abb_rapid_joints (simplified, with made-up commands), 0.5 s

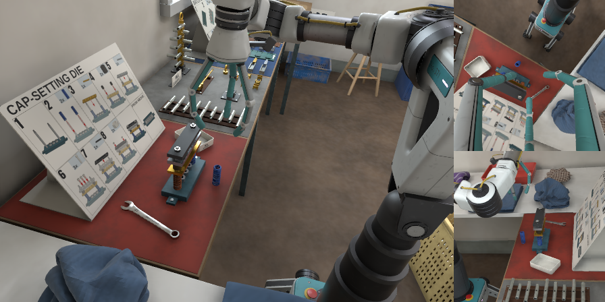R joints 85 22 -63 103 -93 115 169, 439 1 234, 0 0 -100, 0 100 0, 71, tips 0 -41 201, 37 21 201, -37 21 201. Torso joints 312. Base. Camera 313 575 597, 15 -79 -60, -96 -25 9
MoveAbsJ [85.0,21.9,-62.6,103.2,-93.0,115.2,168.6], v10, fine, tool0;
g_MoveTo 71.3;
Set_thumb [0.0,-40.6,200.7];
Set_index [37.3,21.1,201.3];
Set_middle [-37.0,21.2,201.3];
Set_torso [312.0];
Set_base [0.0,0.0,0.0];

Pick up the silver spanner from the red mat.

MoveAbsJ [86.1,21.9,-64.2,102.3,-92.5,113.8,163.7], v20, fine, tool0;
g_MoveTo 53.1;
Set_thumb [0.0,-30.8,169.8];
Set_index [27.0,15.7,169.4];
Set_middle [-26.7,15.9,169.4];
Set_base [0.0,0.2,0.0];
